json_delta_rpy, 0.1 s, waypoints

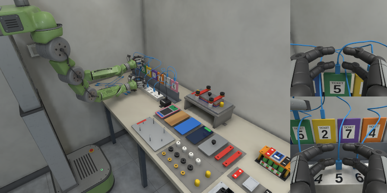R 686 -27 885, 100 -1 5, -1 -100 0, 15, tips 19 -15 131, 18 16 131, -18 15 130, -18 -15 131. L 765 98 1012, 99 2 15, 2 -100 -1, 15, tips 18 16 131, 18 -15 130, -18 -16 130, -18 15 130. Base. Camera -10 -1135 1557, 45 71 -54, 83 -56 -5

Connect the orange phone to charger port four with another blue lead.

{"right": {"position": {"x": -3.6, "y": -0.1, "z": 0.3}, "rotation": {"roll": 0.0, "pitch": 0.1, "yaw": -0.3}, "thumb": {"thumb_x": 0.0, "thumb_y": 0.1, "thumb_z": 0.0}, "index": {"index_x": 0.0, "index_y": 0.5, "index_z": 0.1}, "middle": {"middle_x": 0.0, "middle_y": -0.2, "middle_z": -0.1}, "ring": {"ring_x": 0.0, "ring_y": -0.7, "ring_z": 0.1}}, "left": {"position": {"x": -10.2, "y": -0.1, "z": -0.5}, "rotation": {"roll": 0.1, "pitch": 0.4, "yaw": 0.0}, "thumb": {"thumb_x": 0.0, "thumb_y": -0.4, "thumb_z": -0.1}, "index": {"index_x": 0.0, "index_y": 0.3, "index_z": 0.3}, "middle": {"middle_x": 0.0, "middle_y": 0.3, "middle_z": -0.1}, "ring": {"ring_x": 0.0, "ring_y": 0.2, "ring_z": 0.4}}, "base": {"forward": -0.6, "left": 0.2, "turn_left": 0.0}}
